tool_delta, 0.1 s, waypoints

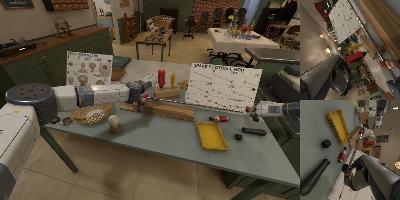R 561 484 490, 14 76 63, -98 0 22, 13, tips 16 27 124, 16 65 125, 7 45 63, -10 42 56, -22 41 52. L -21 382 658, -26 31 91, -96 5 -28, 0, tips 17 -35 106, 19 -54 108, 7 -44 66, -10 -42 59, -22 -41 53. Base. Head 2 38. Camera 596, 0 62 79, 100 0 0

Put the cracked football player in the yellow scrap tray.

R526556462496499496487t501518495i502482494m500500500r500500500l500500500 L500501500499500500500t501497499i501504498m500500499r500500500l501501501 B500500500 E497499
